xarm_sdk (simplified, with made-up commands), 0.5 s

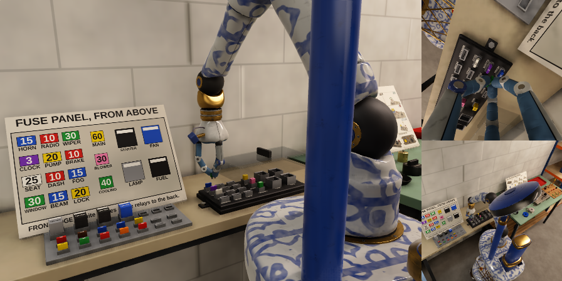R 454 145 86, 0 0 -100, 98 19 0, 1, tips 0 -11 146, 5 5 145, -6 5 144. Base. Camera -384 394 376, 94 -27 -22, -29 -96 -3
arm.set_servo_cartesian([453.5, 144.8, 86.1, 180.0, 0.1, 101.2])
arm.set_gripper_position(6)
arm.move_thumb(0.0, -10.9, 146.0)
arm.move_index(5.2, 4.7, 144.8)
arm.move_middle(-5.9, 4.8, 144.4)
base.move(0.0, 0.0, 0.0)

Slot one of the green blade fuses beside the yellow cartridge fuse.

arm.set_servo_cartesian([488.9, 79.3, 65.3, 179.9, 0.4, 101.2])
arm.set_gripper_position(11)
arm.move_thumb(0.0, 4.5, 137.1)
arm.move_index(-10.6, -6.1, 133.6)
arm.move_middle(9.1, -5.2, 133.3)
base.move(0.1, 0.1, 0.0)
